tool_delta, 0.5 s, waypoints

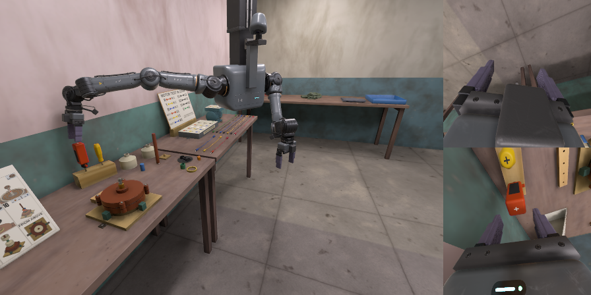R -727 317 948, -14 97 -19, 81 0 -59, 64. L 329 507 992, 0 100 0, -81 0 -58, 94. Base. Camera 1374, -1 38 93, 100 3 0

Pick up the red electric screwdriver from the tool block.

R517501565499507500500 L500500500 B500500500
